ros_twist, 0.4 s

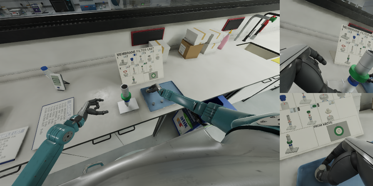R 567 -273 29, 45 63 -63, 82 -58 0, 6, tips 15 31 124, 15 61 126, 6 43 74. L 429 85 175, 17 -85 -50, -98 -19 0, 51, tips 15 -2 124, 15 -92 125, 6 -44 74. Base. Camera 92 -25 653, 59 -20 -78, -33 -95 0

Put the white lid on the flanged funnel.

right_twist: {linear: {x: 0.000, y: 0.000, z: 0.041}, angular: {x: 0.00, y: 0.00, z: 0.00}}
right_gripper: {position: 0.000}
right_thumb: {thumb_x: 0.000, thumb_y: 0.012, thumb_z: -0.002}
right_index: {index_x: 0.003, index_y: -0.010, index_z: -0.003}
right_middle: {middle_x: 0.000, middle_y: 0.000, middle_z: -0.011}
left_twist: {linear: {x: 0.000, y: 0.000, z: 0.000}, angular: {x: 0.00, y: 0.00, z: 0.00}}
left_gripper: {position: 0.052}
left_thumb: {thumb_x: 0.000, thumb_y: 0.000, thumb_z: 0.000}
left_index: {index_x: 0.000, index_y: 0.000, index_z: 0.000}
left_middle: {middle_x: 0.000, middle_y: 0.000, middle_z: 0.000}
cmd_vel: {linear: {x: 0.000, y: 0.000}, angular: {z: 0.000}}
